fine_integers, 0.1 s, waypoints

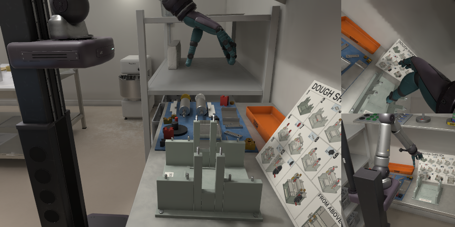R 495 -116 331, 5 -11 -99, 100 2 5, 96, tips 15 -12 123, 21 106 124, 4 106 125, -13 107 122, -28 104 102. Base. Camera 450 -843 439, -9 94 -34, 100 8 -2
49460,-11601,33096,21218,21617,-689,9600,1496,-1204,12306,2110,10566,12424,396,10633,12532,-1253,10669,12163,-2812,10437,10222,0,0,0

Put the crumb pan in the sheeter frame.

50774,-3460,33096,20781,22215,-2191,9600,1492,-1200,12307,2113,10562,12425,393,10631,12533,-1256,10666,12164,-2813,10435,10224,-57,-38,-1
